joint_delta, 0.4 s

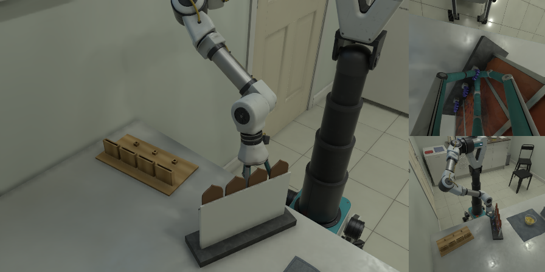R joints 68 39 -116 108 50 -46 24, 478 -72 830, 12 23 -97, 45 85 26, 2, tips 0 -10 199, 4 4 199, -5 4 199. Torso joints 543. Base. Camera 1206 256 1682, -65 -46 -61, -57 82 -1

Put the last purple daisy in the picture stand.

R489488501482495506501499t500512496i487491494m513491494 B500500500
